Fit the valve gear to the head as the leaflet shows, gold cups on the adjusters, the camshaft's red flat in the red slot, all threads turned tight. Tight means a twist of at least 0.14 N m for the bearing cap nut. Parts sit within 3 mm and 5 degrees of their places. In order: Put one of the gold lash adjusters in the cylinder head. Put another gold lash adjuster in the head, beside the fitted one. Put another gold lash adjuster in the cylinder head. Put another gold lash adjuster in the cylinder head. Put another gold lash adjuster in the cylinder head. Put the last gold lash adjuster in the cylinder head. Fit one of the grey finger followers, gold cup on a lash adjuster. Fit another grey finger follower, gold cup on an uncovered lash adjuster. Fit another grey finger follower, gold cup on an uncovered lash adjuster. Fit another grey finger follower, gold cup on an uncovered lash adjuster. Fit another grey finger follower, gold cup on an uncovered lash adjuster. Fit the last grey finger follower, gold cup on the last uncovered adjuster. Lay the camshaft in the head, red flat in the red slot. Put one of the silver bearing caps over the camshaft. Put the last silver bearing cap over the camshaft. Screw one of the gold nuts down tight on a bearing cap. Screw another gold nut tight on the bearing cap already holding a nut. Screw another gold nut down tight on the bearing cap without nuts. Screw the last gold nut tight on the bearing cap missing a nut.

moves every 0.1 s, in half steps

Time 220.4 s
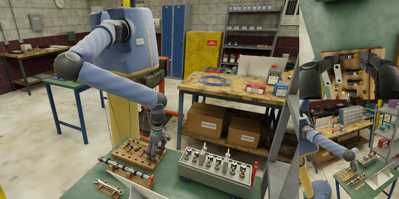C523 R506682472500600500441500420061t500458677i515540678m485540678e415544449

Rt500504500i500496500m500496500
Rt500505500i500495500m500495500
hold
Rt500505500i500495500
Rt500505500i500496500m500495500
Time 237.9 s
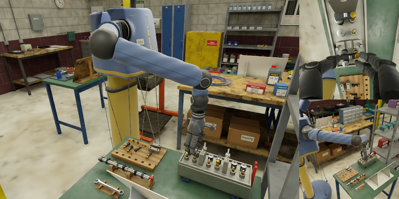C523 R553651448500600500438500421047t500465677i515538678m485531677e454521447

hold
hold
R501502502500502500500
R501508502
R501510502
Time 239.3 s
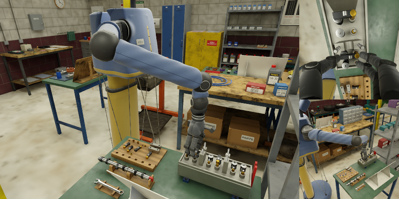C523 R553654448500600500437500422050t500463677i515539678m485531677e454523447

Rt500496500i500504500m500505500
Rt500495500i500504500m500507501
Ri500501500m500506501
Ri500499500m500505501
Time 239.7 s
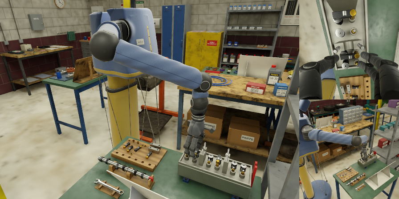C523 R553654448500600500437500422059t500459677i515543678m485538678e454523447

hold
hold
hold
R499486503
R497472503
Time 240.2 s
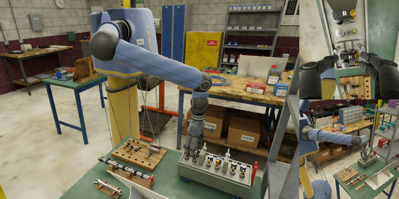C523 R553654448500600500437500422061t500458677i515542678m485540678e454523447

R489460509502500499500
R477460517504498498500
R460478527505496497500
R441500534507494497500
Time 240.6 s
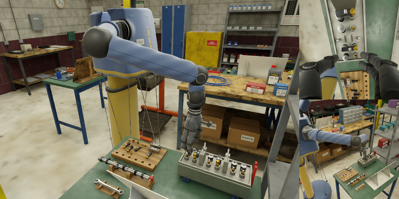C523 R548647451501600502439503421061t500458677i515542678m485540678e446520446

R426518541508494494500
R416526547510492493500
R412530552511490495500e411514503
R412530552511490495500
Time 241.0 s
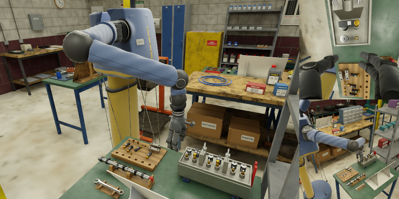C523 R530652460505599509444510418061t500458677i515541678m485540678e427523446

R413530551510492493500
R412532552510492493500
R413530549510492493500
R413530549512492492500
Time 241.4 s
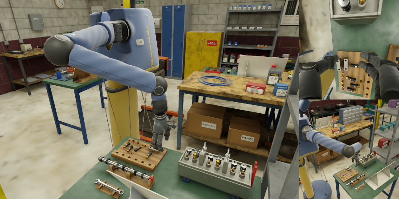C523 R511659470509598516450519416061t500458677i515541678m485540678e407527448

R420528546510492493500e420514522
R433528540508494494500e434506519
R455532527507496497500e462514513
R474538516504498498500e487518506
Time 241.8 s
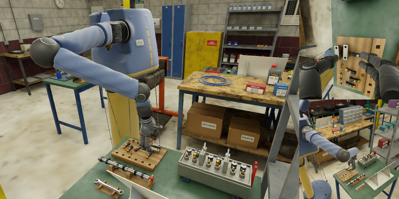C523 R497666478512597523455526415061t500458677i515541678m485540678e393530452

R489538509
R497528503
R499512503
hold
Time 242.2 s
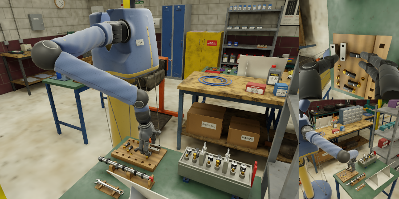C523 R496673479512596523455526415061t500458677i515541678m485540678e393532452

hold
R499496503
hold
hold
hold
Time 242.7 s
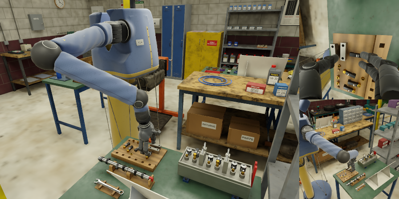C523 R495673479513596523455526415061t500458677i515541678m485540678e393532452

R501504502500498500500
R499512503
R499516503500498500500
R501516502
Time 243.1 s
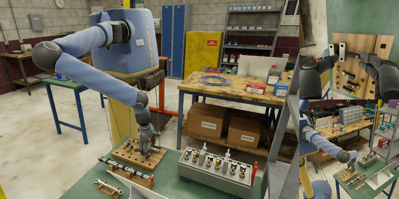C523 R495676479512596524456527414061t500458677i515541678m485540678e394533452

R501514502
R497510503
R493504510
R488502517
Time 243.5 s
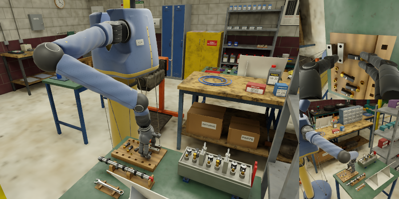C523 R495678479512596523456526414060t500458677i515541678m485539678e395534452

R480502523m500502500
R475502527
R474502530m500503501
R476502529m500503501
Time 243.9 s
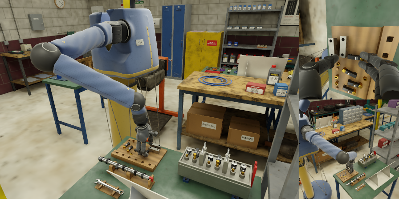C523 R491678484512597523456526414060t500458677i515540678m485540678e391534453

R479502525502502499500
R482500524m500503501
R489492514501502502500
R494484505497504503500m500503501
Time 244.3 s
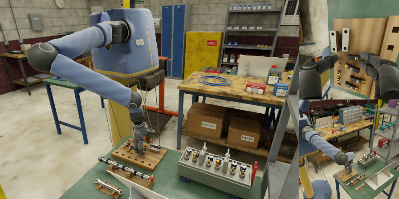C523 R487677487512597523455526414061t500458677i515541678m485541678e388534454

R494484501491510509500e511488495
R491490500483518515500m500499500e526494490
R492494497476522515500e534500489
R488496499474522516500m500498499
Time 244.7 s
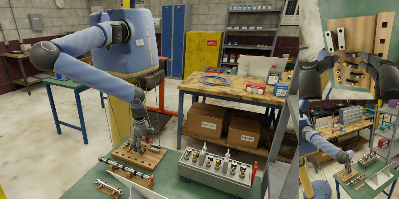C523 R485676486506599510444512418061t500458677i515541678m485542679e392533453

R490498498481514511500
R496502500490508507500
hold
hold
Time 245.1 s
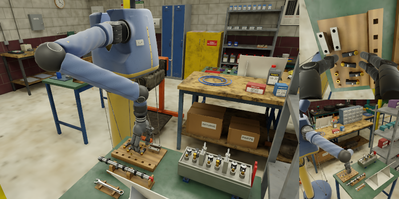C523 R484676485501600501437502422061t500458677i515541678m485540678e397534451

R499498503
hold
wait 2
R499500503498492501500
R496504502498486501500
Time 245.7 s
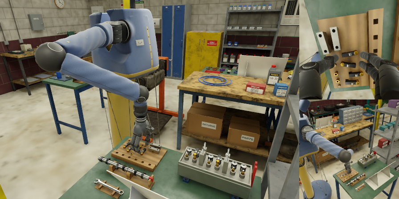C523 R484677485500600501439501421061t500458677i515541678m485540678e398534451

R496510502500486500500
R496518502500488500500
R498524501
R499522503
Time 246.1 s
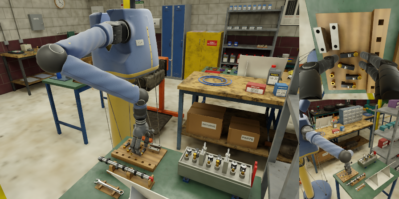C523 R483681485500600501446501416061t500458677i515541678m485540678e399536451

R502512504
hold
Rt500505499i500495500m500495500
Rt500505500
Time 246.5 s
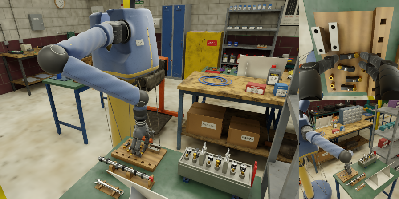C523 R483682485500600500446500416060t500458677i515541678m485540678e400536451

Rt500505500
Rt500504500i500495500m500495500
R499502503i500495500
Rt500503500m500496500
Ri500498500m500499500
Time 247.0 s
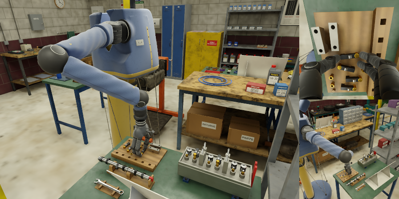C523 R483682485500600500446500416051t500463677i515538678m485535678e399536451

Rt500505499i500496500m500498500
Rt500508498i500494499m500497499
Ri500493499
Rt500508498m500496499
Rt500507499m500497500
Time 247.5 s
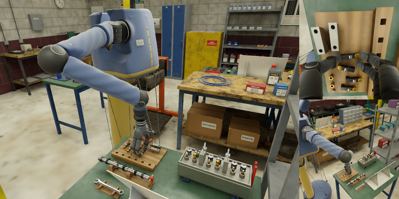C523 R483682485500600500446500416047t500465676i515538678m485531677e399536451

hold
Ri500492499m500498500
hold
R499494503
R501480502
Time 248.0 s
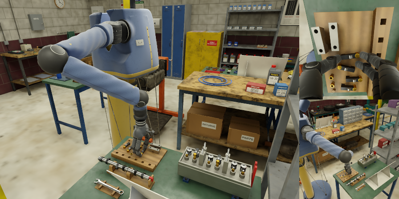C523 R483682485500600500446500416046t500466676i515539678m485529677e399536451

R509458496t500507499i500489499m500499500
R524438489
R548432480e520470491
R572438465500502500500t500506499i500491499e544472486
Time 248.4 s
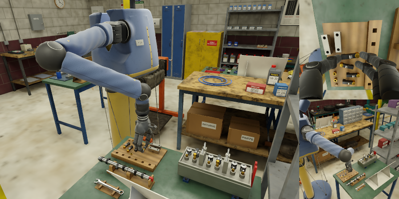C523 R489671482501600500446501416045t500466677i515539679m485529677e400532450

R589446454t500505499i500492499m500501501e563478484
R593448453501502502500t500503499i500493499m500502501e568480484
R593448453500504500500e567480487
R591448454t500502499i500494499m500502500e567476489
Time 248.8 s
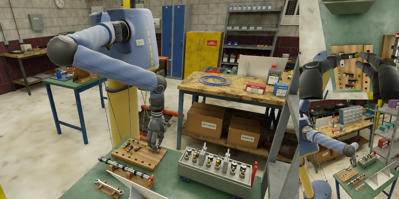C523 R508661472501600501444501417047t500466677i515539679m485530678e414527447

R591448454498502501500m500502500e570476490
R591448454498502501500i500493499e575478490
R591450454t500505499i500492498m500499499e572480493
R593448453499502498500t500508499i500490498m500497499e569478497
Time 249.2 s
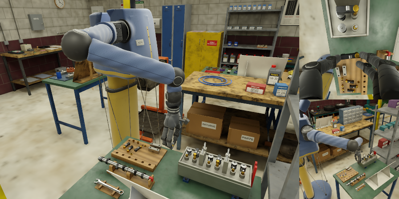C523 R528650461500600501443501418048t500465676i515538679m485531678e430521446

R593448453499504498500
R591450454498504501500t500508498
R591454454t500507498i500491498
R595456452497502499500t500506498i500492498
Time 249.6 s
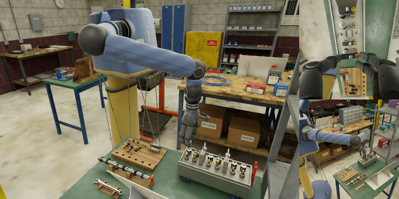C523 R548640450500600501441501419045t500466677i515539678m485529677e447517446

R596464451t500504499i500493499m500501500e589476512
R596472451498502501500e608464519
R597476448498502501500i500491498e608472523
R601480447497504499500t500505499i500490498e609492527
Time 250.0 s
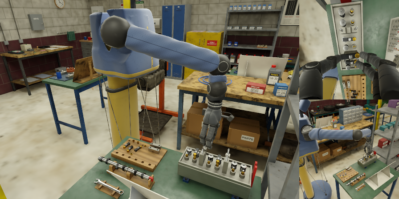C523 R570634439500600502440501420046t500466676i515539678m485530677e469510450

R597496448t500506499m500499500
R597508448497502499500
R590526452
R582538458496502500500
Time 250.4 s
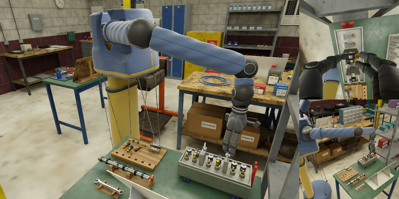C523 R591636427500600502439501421046t500466677i515539678m485529677e493514458

R563548469i500492499
R538558482t500505499m500501500
R515556493
R500542500i500492499
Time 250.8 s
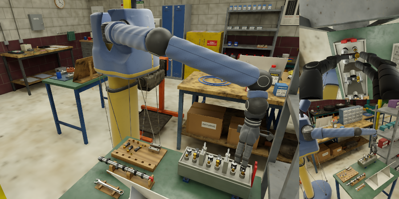C523 R602648422499600501438500422046t500466677i515539678m485529677e508524465

R495526503t500504499
R497510503i500491498
hold
hold
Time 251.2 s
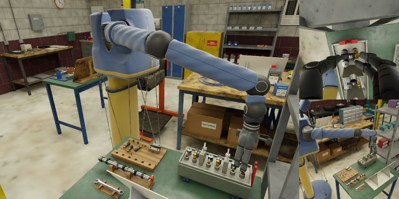C523 R601652422500600500438500422046t500465677i515538678m485530677e508526466

Rt500506499m500499500
Rt500507498i500491498
hold
hold
Rt500506499
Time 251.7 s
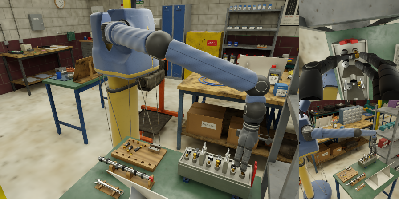C523 R601652422500600500438500422046t500466676i515539678m485529677e508526465

R500498504500502500500
R497502503
R497506503500502500500
R497508503
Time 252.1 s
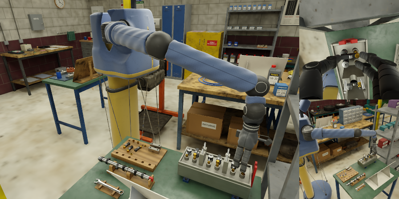C523 R601653422500600500437500422046t500466677i515538678m485529677e508527466

R497508503
Ri500491499
R500498504
Rt500506499i500492499
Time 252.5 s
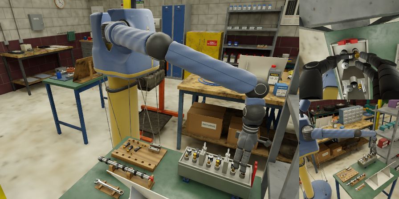C523 R601654422500600500437500422046t500466677i515539678m485529677e508528466

Rm500501500
Rt500504499i500494499
Rt500501500i500498500m500501500
Rt500499500i500501500
Rt500498500i500502500m500502500
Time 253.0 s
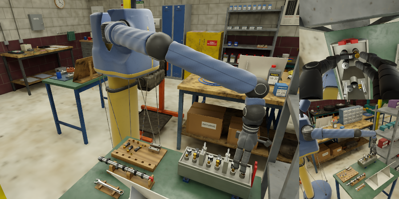C523 R601654422500600500437500422048t500465677i515540678m485530677e508528466

Rt500497500i500503500m500503500
Rt500496500i500504500m500505500
Rt500494500i500505500m500509501
Ri500501500
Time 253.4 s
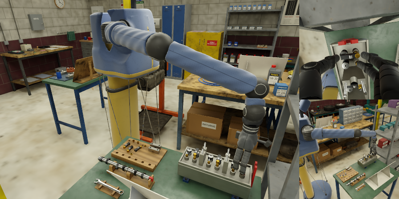C523 R601655422500600500437500422058t500460677i515544678m485536677e508528466

Ri500498500m500506501
hold
Rm500502500
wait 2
R499484503
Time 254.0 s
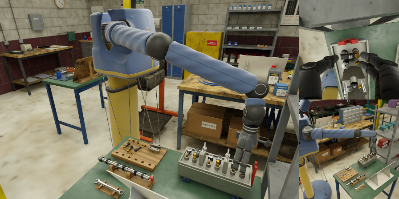C523 R601655422500600500437500422061t500458677i515542678m485541678e508528466

R497468503
R492444506
R482430513502500499500
R463426526
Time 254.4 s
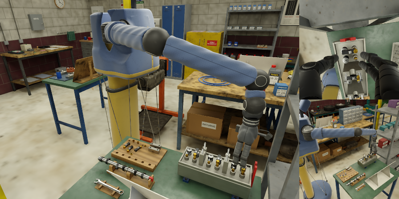C523 R600644423501600500437501422061t500458677i515542678m485541678e503521463

R439438539504500498500
R419458548505500497500
R408478553505498497500
R406492559506498499500
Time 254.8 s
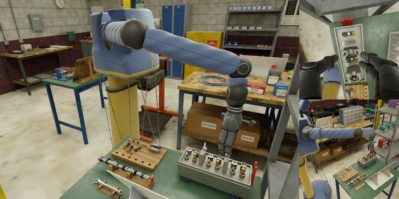C523 R584635432503600502437503422061t500458677i515542678m485541678e480513453

R407496561506498499500e402500473
R404502560508498498500e401500477
R404506560507498497500
R404512560507498497500
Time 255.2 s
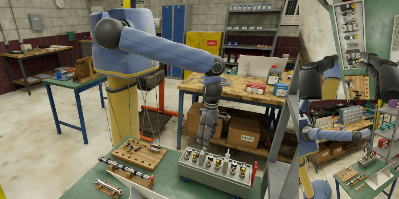C523 R563635444505600505439507421061t500458677i515542678m485541678e457512447

R403516558508498498500
R405522557506498499500
R408526558505498497500
R408526558505498497500e408520501
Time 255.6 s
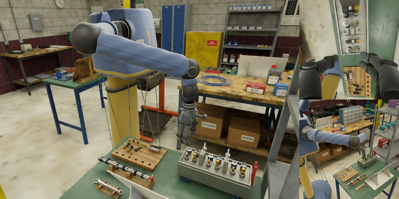C523 R543640456507599508440511421061t500458677i515542678m485541678e435516446

R408524558505498497500e409518504
R408524558506498499500e410520506
R407524556506498499500e412520510
R409526555505498497500e407520512
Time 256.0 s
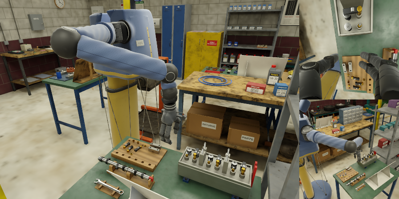C523 R522646467509599512441515420061t500458677i515542678m485541678e416520447

R409526555505498497500e408518516
R408528558505498497500e408522520
R410524557505498497500e408520525
R407524556505498497500e406520530
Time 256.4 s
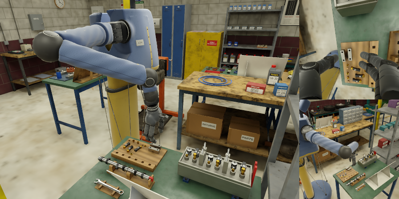C523 R502652479511598515443519420061t500458677i515542678m485541678e396524451

R406526559505498497500e401516534
R407526556505498496500e406512539
R407524556505498497500e407514543
R407524556505498497500
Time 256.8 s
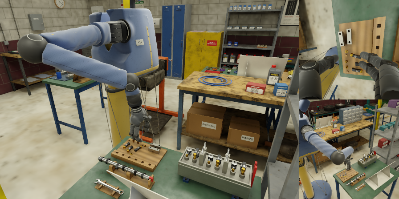C523 R482658491513597519445523420061t500458677i515542678m485541678e376527459

R411524556
R416524552504500498500
R428524544504498498500
R452534531
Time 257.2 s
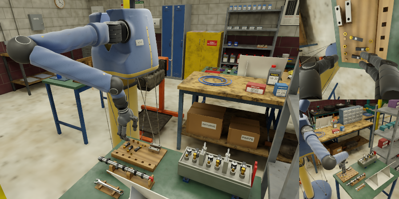C523 R464663501514597521446526420061t500458677i515542678m485541678e358529469

R475544518502500499500
R490540507
R497530503
R499514503
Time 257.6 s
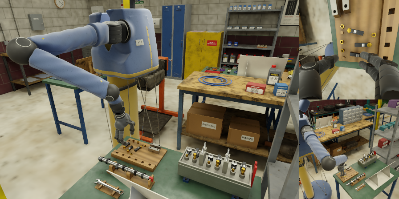C523 R461672503514596522446526420061t500458677i515542678m485541678e359530468

R499502503
hold
R500496504
hold
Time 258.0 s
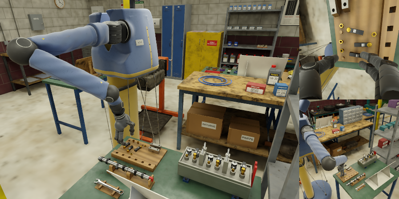C523 R460673503515596522446526420061t500458677i515542678m485541678e359530468

hold
hold
hold
R502504504
R502512504499500498500
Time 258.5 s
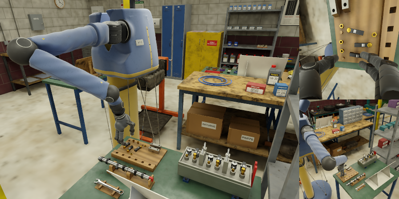C523 R461673503515596522446526420061t500458677i515542678m485541678e359530468

R499516503
R499516503
R501514502
R499510503
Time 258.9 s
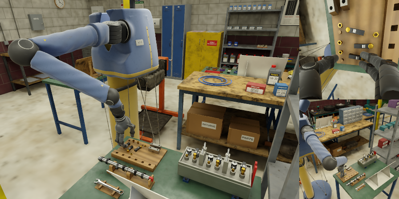C523 R461677503515596522446527420061t500458677i515542678m485541678e361531467

R492504502
R485500500
R487492501
R492484502497504503500m500502501
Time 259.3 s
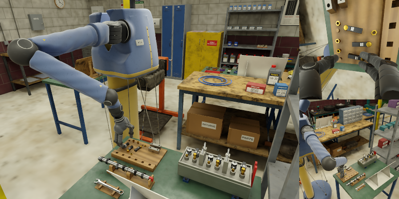C523 R459677503515596522446527420060t500458677i515540678m485540678e359531468

R493484499490510511500
R490488498483516516500
R489492496478520519500
R488496497476522520500
